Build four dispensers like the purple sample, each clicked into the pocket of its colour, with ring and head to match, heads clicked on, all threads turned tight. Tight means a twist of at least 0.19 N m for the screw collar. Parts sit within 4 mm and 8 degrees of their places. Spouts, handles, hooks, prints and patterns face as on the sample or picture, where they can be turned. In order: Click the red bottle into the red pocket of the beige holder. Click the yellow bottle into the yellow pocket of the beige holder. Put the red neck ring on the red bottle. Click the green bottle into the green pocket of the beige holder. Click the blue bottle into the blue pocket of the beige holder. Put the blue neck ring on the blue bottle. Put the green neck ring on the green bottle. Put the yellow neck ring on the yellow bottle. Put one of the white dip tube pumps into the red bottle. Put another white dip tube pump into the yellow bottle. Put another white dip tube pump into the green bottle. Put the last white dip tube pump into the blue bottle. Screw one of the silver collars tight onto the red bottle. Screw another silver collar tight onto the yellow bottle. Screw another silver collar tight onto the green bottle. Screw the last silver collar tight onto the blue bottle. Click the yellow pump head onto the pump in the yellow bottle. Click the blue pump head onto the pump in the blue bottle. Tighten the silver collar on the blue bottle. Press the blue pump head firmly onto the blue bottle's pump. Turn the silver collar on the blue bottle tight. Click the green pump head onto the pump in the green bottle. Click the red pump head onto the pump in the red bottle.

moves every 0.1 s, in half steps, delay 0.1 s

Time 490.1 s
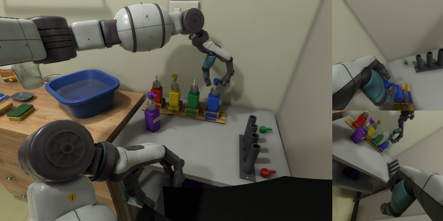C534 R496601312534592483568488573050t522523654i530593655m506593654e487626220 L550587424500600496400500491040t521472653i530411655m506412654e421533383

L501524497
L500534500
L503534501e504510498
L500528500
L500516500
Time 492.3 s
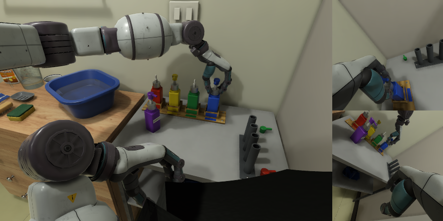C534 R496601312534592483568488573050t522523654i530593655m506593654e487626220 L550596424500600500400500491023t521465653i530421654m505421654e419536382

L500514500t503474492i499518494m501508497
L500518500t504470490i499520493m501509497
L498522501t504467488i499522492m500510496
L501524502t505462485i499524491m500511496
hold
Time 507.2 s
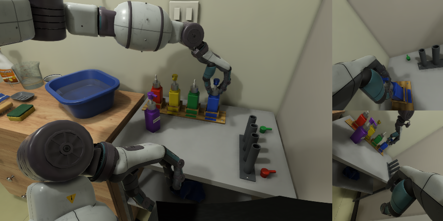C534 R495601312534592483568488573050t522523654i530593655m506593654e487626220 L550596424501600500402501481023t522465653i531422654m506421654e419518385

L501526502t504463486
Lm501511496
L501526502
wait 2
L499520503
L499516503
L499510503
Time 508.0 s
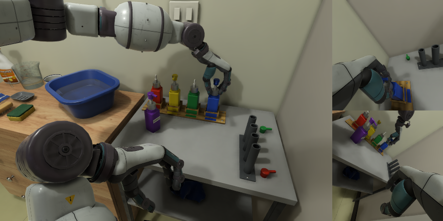C534 R495601312534592483568488573050t522523654i530593655m506593654e487626219 L549596424500600500402500481021t521464653i532423654m505421653e419518385

L499506503
hold
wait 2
L500506500
L500504500
hold
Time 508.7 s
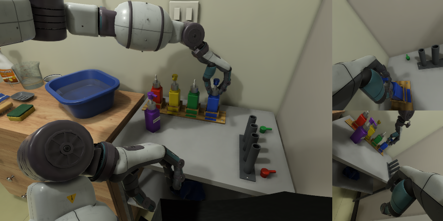C534 R496601312534592483568488573050t522523654i530593655m506593654e487626220 L549596424499600500402499481021t521464653i532423654m505421653e419518385

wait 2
Lt502481494i498512496m501506498
Lt500501500i500501500m500501500
Li500499500m500499500
hold
Lt500499500i500499500m500499500
Lt500500499m500499500
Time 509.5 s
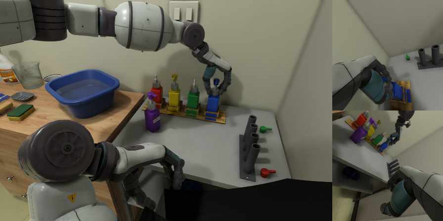C534 R496601312534592483568488573050t522523654i530593655m506593654e487626220 L549596424499600500402499481026t521466653i533421654m505419654e419518385

Lt500504500i500495500m500495500
Lt500508500i499490500m500490500
Li498490500
Lt500504501i498494500m501496501
Lt500500501i498499500m501501501
L499500498t500499500
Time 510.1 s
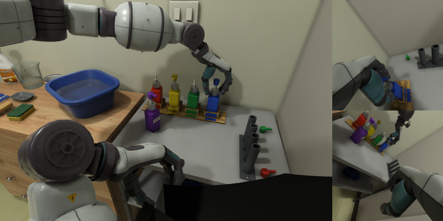C534 R496601312534592483568488573050t522523654i530593655m506593654e487626220 L549596424499600500402499481043t521474653i531411655m506409654e419518385

L499498498t500496500i499502500m500501500
L500486500t500495500i500505500m500504500
L500470500t500496500i500502500m500502500e496480502
L500444500t501485497i500509498m500506499e493466503
L499424498t500499500i500501500m500502500e493458503
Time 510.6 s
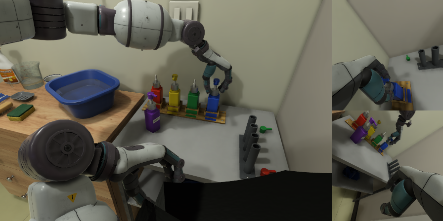C534 R496601312534592483568488573050t522523654i530593655m506593654e487626220 L549593424500600500402500481035t521469653i530414655m506413655e419516386

L506420495500494500500t501493498i500505499m500503499e496452502
L517430490500486500500t500506501i500497501m500500501e506452499
L540466472500480500500e528462498
L565494460500474500500m500499500e553470495
L578522450500468500500e569476492
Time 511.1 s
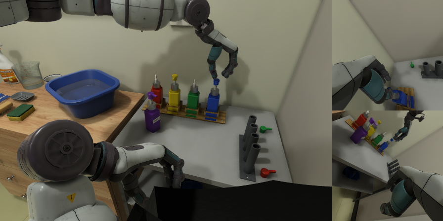C534 R495601312535592483568488573050t522523654i530593655m506593654e487626220 L555577420500600500404500470030t522467653i530416654m506416655e423504386

L582528448500464500500
L578532450500464500500
L573536452502464499500
L569542454502462499500e583508478
L567546455502462499500e587512474
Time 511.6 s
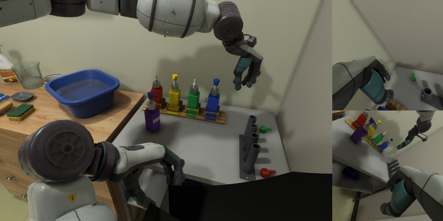C534 R496601312534592483568488573050t522523654i530593655m506593654e487626220 L574584408500600500418500442032t522468653i530416654m506415654e443503382

L566550458502462499500e590522471
L564560458500462500500e590534466
L559572461500464500500e590546462
L551580467503464501500e586552457
L535584477503470501500e570554460
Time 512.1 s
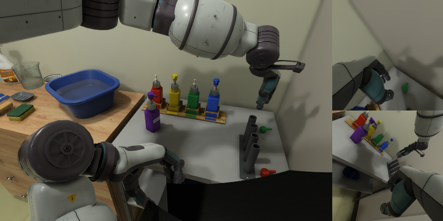C534 R496601312534592483568488573050t522523654i530593655m506593654e487626220 L589597398500600499439499420032t522468653i530416654m506415654e462509375

L522580485503476501500e551552467
L508558494502484499500e528544480
L503540496500492500500e510540489
L498520501500496500500e500532496
L499512498e496526497
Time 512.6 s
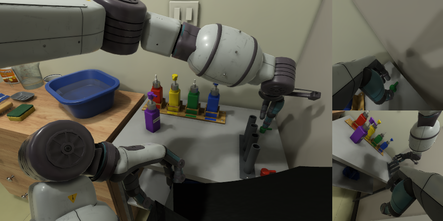C534 R496601312534592483568488573050t522523654i530593655m506593654e487626220 L595613395500600500456500410032t522468653i530416655m506415654e473521368

L500504500
hold
hold
hold
L501506502e499514498
L504514503e500526496
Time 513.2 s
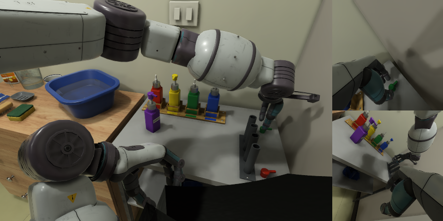C534 R496601312534592483568488573050t522523654i530593655m506593654e487626220 L595615395500600500456500410032t522468653i530416654m506415654e472525367

L504522503500498500500e501532493
L504522503e501532493
L501522502e499532494
L500524500e497532495
L500520500e497528495
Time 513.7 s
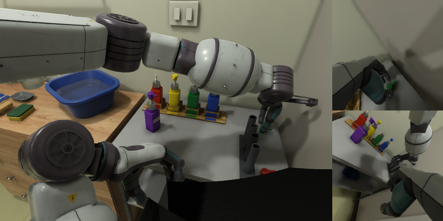C534 R496601312534592483568488573050t522523654i530593655m506593654e487626220 L595620395500600500457500410032t522468653i530416654m506415654e472532366

L500514500e496524495
hold
hold
L500500500
hold
Lt500499500i500501500m500501500
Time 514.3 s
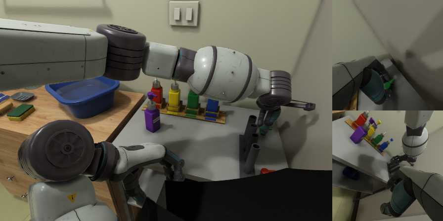C534 R496601312534592483568488573050t522523654i530593655m506593654e487626220 L595623395500600500457500410032t522468653i530416654m506415654e472537365

Lt500495500i500505500m500504500e497508499
L500500500500498500500
Li500505500m500504500e494520496
L500500500500500500500t499497500i500505500m500504500
Lt499497500i500505500m500504500
Li500505500m500504500
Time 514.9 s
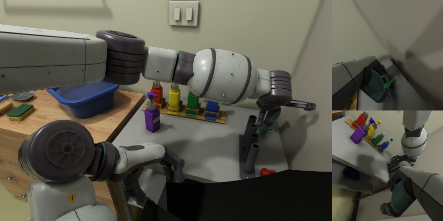C534 R496601312534592483568488573050t522523654i530593655m506593654e487626220 L595623395500600500457500410020t521463653i530422655m506421654e471540364

Lt500502500i500499500m500504500
L500500500m500504500
Li500499499m500504500
Lm500505500
Lm500505500
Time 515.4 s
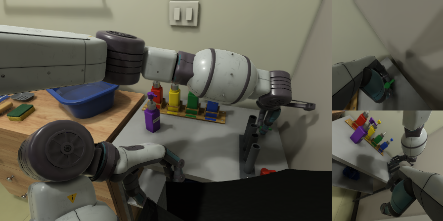C534 R496601312534592483568488573050t522523654i530593655m506593654e487626220 L595623395500600500457500410020t521464653i530422655m506426654e471540364

Lt501495499i500502500m500500499
Lt501492498i500504499
L500496500
L500492500500502500500t500494499m500502499
L496490502500506500500t500494499i500504499m500503499
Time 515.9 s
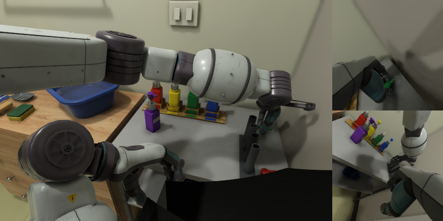C534 R496601312534592483568488573050t522523654i530593655m506593654e487626220 L595623395500600500457500410017t522462653i530424654m506426654e471540365

L488492503500510500500t500493499i500505499m500504499
L481496507500518500500
L476498509500524500500t500492498
L473500508499526498500t500491498i500506499
L473500508499526498500
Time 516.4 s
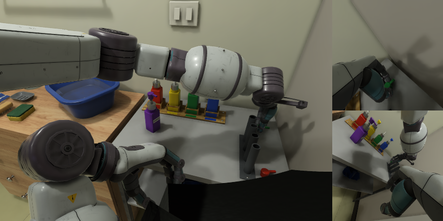C534 R496601312534592483568488573050t522523654i530593655m506593654e487626220 L592621396500600500446500416016t522462653i530424654m506427654e465539368

L473502508500528500500
L476504509500526500500t500492498i499505498
L479506508498522501500
L485506505497514499500
L492502502499508498500
